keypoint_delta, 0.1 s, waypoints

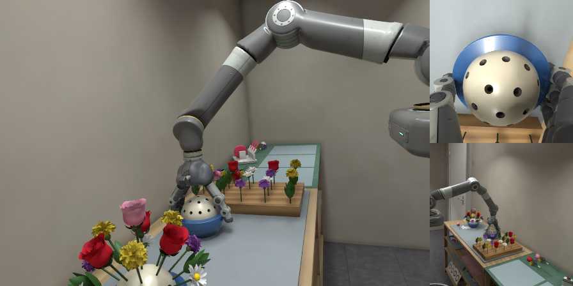R -80 364 882, 2 100 0, -94 2 35, 152, tips 0 -91 176, 30 80 179, 0 86 177, -30 80 179. Base. Camera 426, -1 16 99, 100 9 0

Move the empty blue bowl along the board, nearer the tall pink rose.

R502480499485503508507497496t500526508i500486503m500480504r500486503 B500500500
